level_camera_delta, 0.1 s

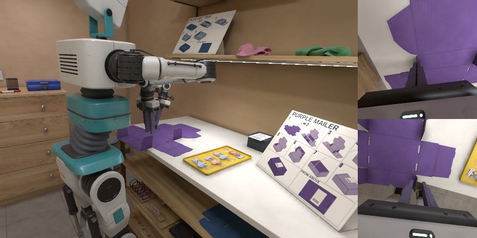R -132 355 1047, 8 99 9, 72 0 -69, 30. L -138 415 1385, -21 95 -22, 72 0 -69, 2. Base. Camera 459, 1 26 96, 100 -5 0

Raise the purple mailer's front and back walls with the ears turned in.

R484500493501500499500 L500500500500500500498 B500500500
